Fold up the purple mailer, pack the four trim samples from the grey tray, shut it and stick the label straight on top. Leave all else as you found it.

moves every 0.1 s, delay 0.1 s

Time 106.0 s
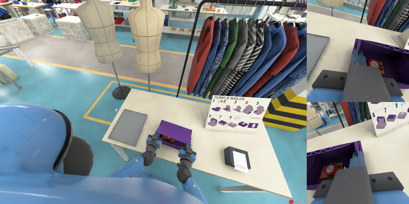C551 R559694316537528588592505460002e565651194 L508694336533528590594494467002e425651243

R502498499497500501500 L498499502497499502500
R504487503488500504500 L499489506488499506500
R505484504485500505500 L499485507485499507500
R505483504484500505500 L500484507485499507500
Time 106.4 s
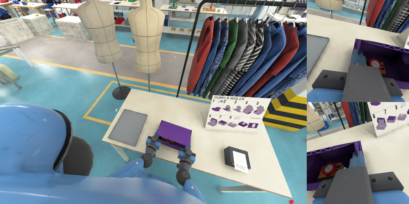C551 R559692316536535587592503461002e563650193 L508693337533535588594496466002e426651241

R503487503488500504522 L500488506488500506522
R502494501494500502500 L499495504494500503500
L499499502
hold
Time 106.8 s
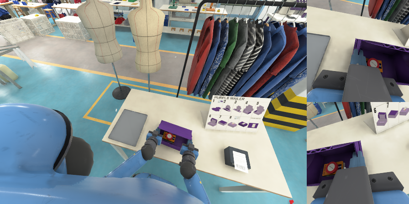C551 R560688317533549581592501462002e561651193 L508688338532549581594498465002e428651240

hold
hold
R499499498 L497496492
R497496493 L492487478
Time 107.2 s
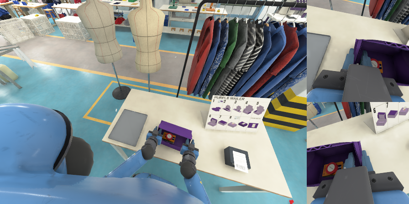C551 R560688317533548581592502461024e562651193 L508688338531549582594497466024e427651240

R495492488 L483484476498502503476
R493490484 L473486487495506507500
R494490484 L470491500494509509500
R495492487 L474496511494509509500
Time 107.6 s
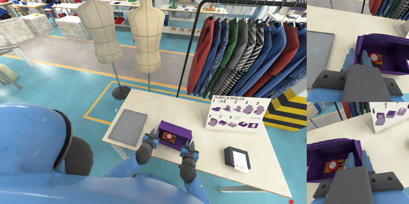C551 R558684312533548581592502461024e567649189 L499682331532555577592502460017e422646230

R496494490500499501500 L478500517495509509500
R496495491500499501476 L481501519495510510500
R492493489499499501500 L486502525494513513500
R487491486498498502500 L492502534494518515500
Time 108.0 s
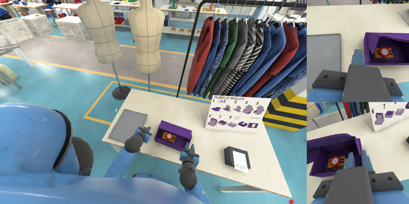C551 R555682307532549581592502462024e571647187 L489682338534566567584511447000e438650228

R484491486497496502500 L502503540495521516500
R482491488497495503500 L512504541497521517500
R482490489497495504500 L517504541497521517500
R481489491496494504500 L518504541497522516500
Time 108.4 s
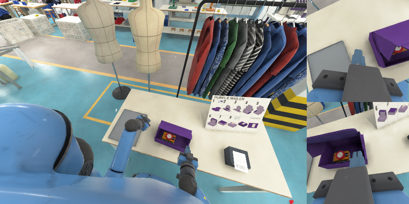C551 R548677300525553581594505468000e579645186 L492684356535578552559525423000e450656254

R481488495496494504500 L521504536497522516500
R480487500497495504500 L525505530497522516500
R481486504497495504500 L531507520496522515500
R483485507497495504500 L537509510495522514500
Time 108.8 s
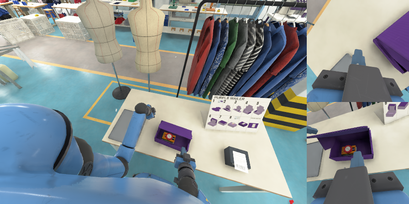C551 R540672299515559580596509475000e579646190 L502686371529588536522531408000e459654279

R484485509497496504500 L541510503495522514500
R485485510497497505500 L544510498494522514500
R486485512498497505500 L543512496494520513500
R486486513498496504500 L539514494495517511500
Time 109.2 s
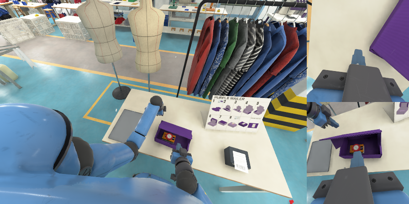C551 R533665303506563577597515480000e573650195 L521691372519596520484523404000e472648293

R486486513498496504500 L531516491495512508500
R486486513497497504500 L522517490496507506500
R486486512497497504500 L516519489497503504500
R486486512498497503500 L515520488497501503500
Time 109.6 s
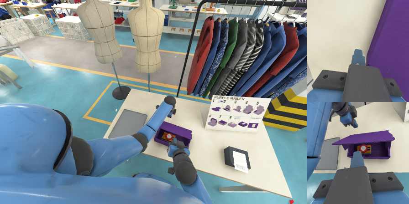C551 R527659309498566575597520485000e565654204 L533699368509599511466513407000e480643298

R489488511498497503500 L515520487497501503500
R491490509499497503500 L514519488497501503500
R495493505 L509513492
L504504497
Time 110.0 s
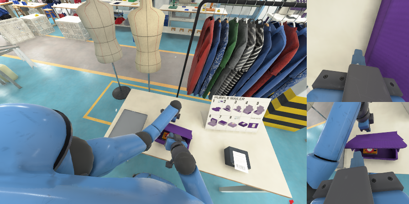C551 R522654313492567574596524488000e561655210 L539708363504600506465507407000e485641298

hold
R499500500
R499500500499500500500
R501504504499500501500 L498499497501501498500
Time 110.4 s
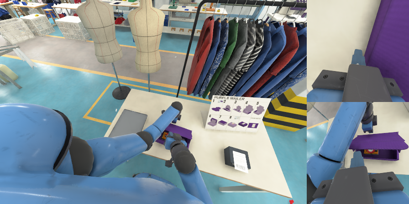C551 R522654314492567573596524488000e560655211 L540708362505600506465507407000e485641299

R502510508498501501500 L497499493503501497500
R501514509498501501500 L496499490504501496500
R501514508498501501500 L496499489504501496500
R501513504 L497499493503501497500
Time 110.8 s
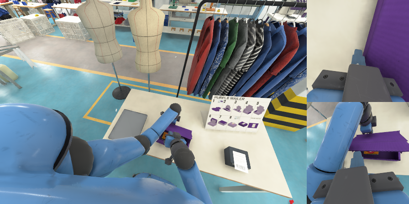C551 R522659317492569572596525487000e559656212 L538708359510599510464513408000e479646291

R499514499 L499499498502501498500
R498515495501500500500 L500500500502501498500
R498515493502500499500 L500500500503500498500
R497519492503500498500 L500500500503500497500
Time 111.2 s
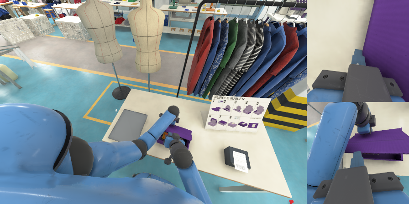C551 R522664316492569572596526487000e562655208 L538707358513598514463518409000e477648289

R497523491503500498500 L500500500502501497500
R497526492503500499500 L501500501503501497500
R498528495503500498500 L500501500503500497500
R500529499504500498500 L500501499503500497500
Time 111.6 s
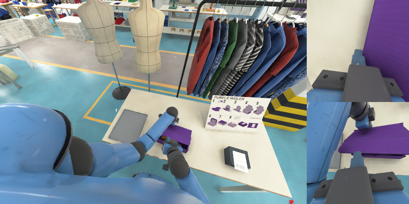C551 R520673312493565576596524488000e568653202 L539707360519596520464526410000e475649287

R502530503504500498500 L500501498502501498500
R504530507503500498500 L499502498501501498500
R504527510503500498500 L499502498502501498500
R505524512500501500500 L499502498502501498500
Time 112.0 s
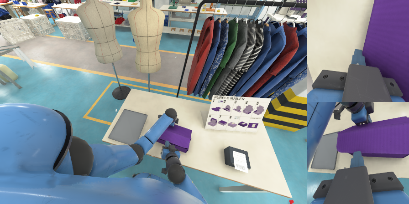C551 R520685312494560580597522490000e570652200 L539706359522594524465531412000e473650284

R505522513496501501500 L499502498501501498500
R504514510496500501500
R502505505
R501501502
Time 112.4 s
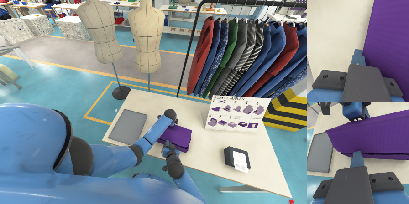C551 R522692316494563577597523489000e566653201 L539706359524594525465533412000e472651284

hold
L499502498
R503503502498499502500 L499502498502500499500
R506505505496498504500 L499502497503501497500
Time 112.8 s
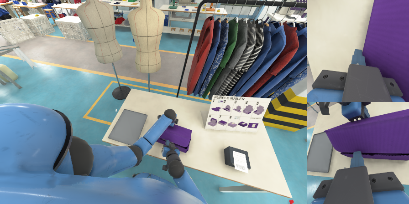C551 R522693316492564577596525490000e565653201 L539706359525593527465534413000e472651283

R508506506495498505500 L499502497503501497500
R507505506495497505500 L499502497503501497500
R505505504495498504500 L500502498507502494500
R503505502495499503500 L500502498511503490500
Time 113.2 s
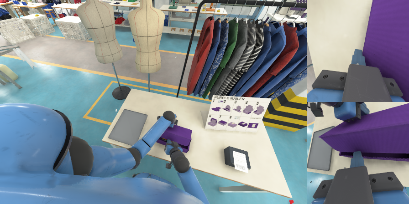C551 R525696318484569571595531491000e561653201 L539705359530590532466542416000e469653280

R501504501495500502500 L500501498514503488500
R500503501495500501500 L499501498515503488500
R499501502496500501500 L498502498513503490500
R499500502497501501500 L497503498511501493500
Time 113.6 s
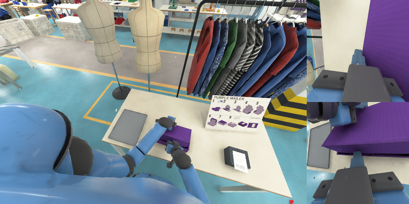C551 R525698318482574565594533489000e560654204 L540703359544577547470561427000e461655272

R500499502498501501500 L498505499510500495500
R500499502498500501500 L499505499509501495500
R500498502499500501500 L499505498506501496500
L498506499503500497500
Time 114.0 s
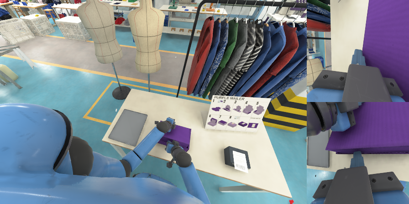C551 R525699317481576562593534487000e559654205 L540703359547569555472570435000e459656268

hold
hold
hold
R503493488500497500500 L493492506497496500500
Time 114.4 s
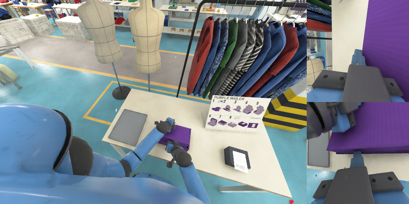C551 R525699317481576562593534487000e559654204 L540703359547569555473571435000e458656268

R509490473498496501500 L488477511492492502500
R524489469495504502500 L489463502487493506500
R538487477493513504528 L489461482481495510500
R542490499496518509500 L490471464481495512500
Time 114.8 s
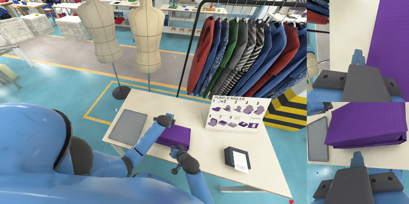C551 R535694305482580558591536479000e558651193 L534690358535583544474553420000e462655272

R540494522500519512500 L490485452482496513500
R539496535504517512500 L489494448483497514500
R539498537506515512500 L489500448484497514500
R543498531506515512500 L493510450485498513500
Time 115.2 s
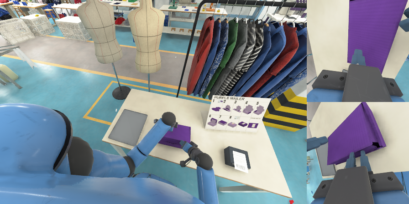C551 R552692318482574565574554459028e550654201 L530686336515596523471526408000e465655271

R548498521506514510500 L497520457487498512500
R552498512506512509500 L500525472491499508500
R552498505505511509500 L500527488
R552498498505511509500 L499529497
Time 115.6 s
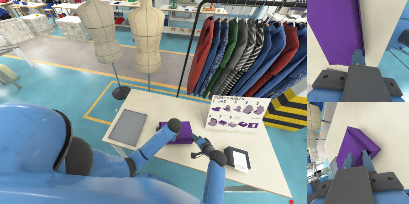C551 R574691324485565575556568452028e546655210 L529696323504599511470511405000e464655270

R551498492505510508500 L498524500499500500540
R549498486504510507500 L494501502499500499540
R547499481504510507500 L488480505499500497540
R545499475504509507500 L478477513498501493540
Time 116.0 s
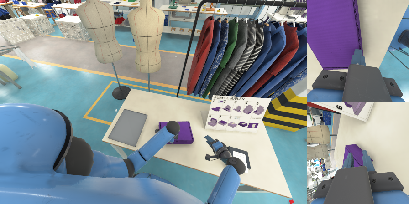C551 R596690318489557581539578450028e545656215 L526697324506599509470510405012e462655268

R542499470503508507500 L469485521497501490536
R537499465503508507500 L465489525496501488500
R533499462503508506500 L464491525496501487500
R530499459503508506500 L464492525496502487500
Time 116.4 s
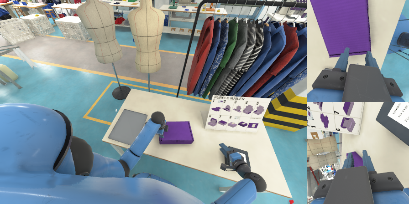C551 R614689303493552585524584451028e545656220 L512692334524597503470510405048e456656267

R528500457503508506500 L464491525496502488500
R526500455503507506500 L467491523497501489500
R525500455503507506500 L472493519498501490500
R523500454502507507500 L483496511
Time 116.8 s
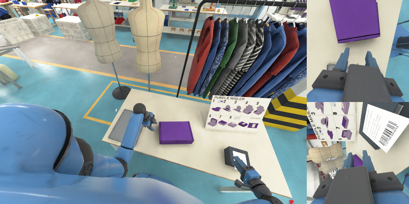C551 R626689283499546589511588454028e547656223 L497688344541591497470511405048e454656271

R521500454502507507500 L495499504499500499500
R520501456502506506500
R517501461502505505500
R509500477501503503500
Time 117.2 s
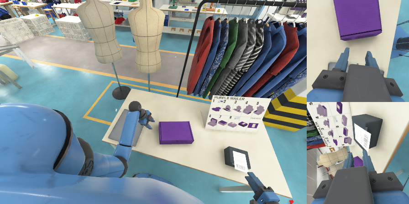C551 R635689264504542591499591458028e554657223 L496688345542591497470510405048e454656272

R502500493
hold
hold
hold
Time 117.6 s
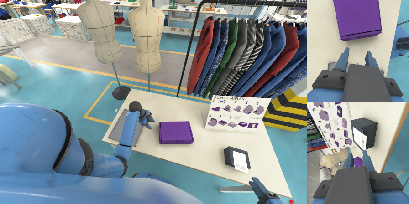C551 R636689262504542590498591458028e555657223 L496688345542591497470510405048e454656272

hold
R500501500 L501500499
R500501500
R500501500 L501500500
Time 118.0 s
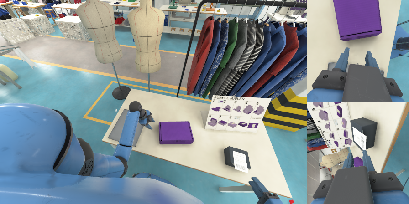C551 R636689262504542590497591458028e555657223 L496688345542591497470510405048e454656272

hold
L500500500
hold
R499503501503503499497
R498510504509507498497
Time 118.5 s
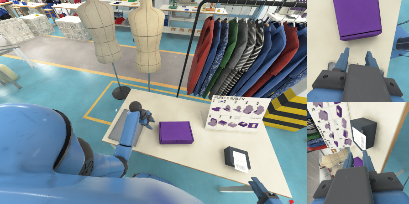C551 R636689262505542591498591458028e554657223 L496688345542591497470510405048e454656272

R496516507513510498500
R495520508516512497500
R495521509518512496500
R497520511519512496500
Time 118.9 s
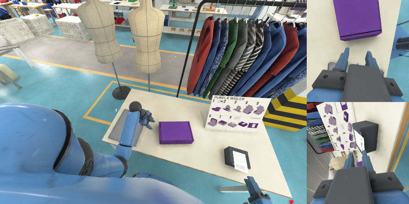C551 R634697265520521596496598479025e549656224 L496688345542591497470510405048e454656272

R500516514515509497500
R504510518510504498500
R507504520505501498500
R506501519502500499500
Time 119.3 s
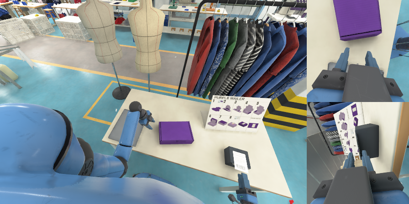C551 R635703272531501595500600500025e552657224 L496688345542591497470510405048e454656272

R504500514
R502499507
R500499501499500500475
hold
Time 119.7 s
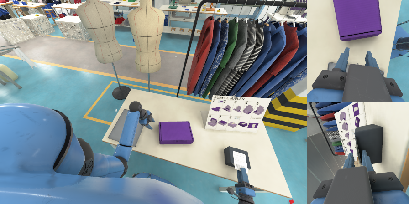C551 R636703277531500595500600500025e553657223 L496688345542591497470510405048e454656272

hold
hold
hold
hold
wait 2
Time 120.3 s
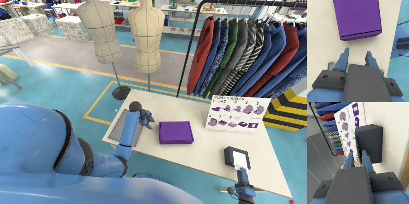C551 R636703277531500595500600500025e553657223 L496688345542591497470510405048e454656272

hold
hold
hold
hold
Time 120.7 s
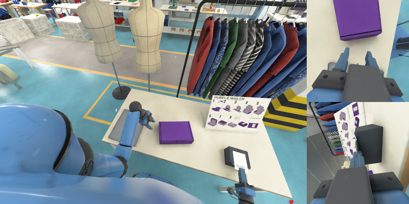C551 R636703277531500595500600500000e553657223 L496688345542591497470510405048e454656272

R500493501495499502500
R501485503490498503500
R502476506485494503500
R502469509482490504500
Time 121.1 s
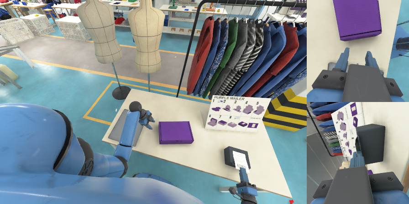C551 R637698278528511595497599489000e548656224 L496688345542591497470510405048e454656272

R501465514481488504500
R498464521482488503500
R492468530487491502500
R485474538492494502500 L500500499500498500500
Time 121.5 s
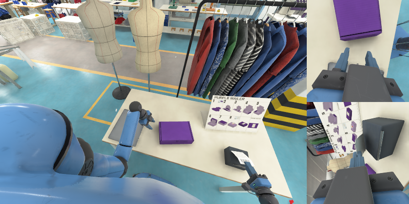C551 R636683286511538592496592462000e551657223 L496688345542591497470510405048e454656272

R480479542496497501500 L502500493500491500500
R478481543498498500500 L505499487500483500500
R475483542498499500500 L507499484500479500500
R472485540498499500500 L506499485501480500500
